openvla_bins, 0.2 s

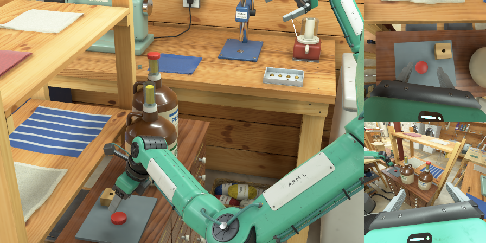R 316 -377 1722, -89 45 -6, -37 -67 64, 110. L -167 214 1403, -41 69 59, 45 -41 79, 65. Base. Camera 928, 0 -88 -48

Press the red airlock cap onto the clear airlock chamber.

128 128 128 128 128 128 255 126 144 130 128 126 126 151 128 128 128
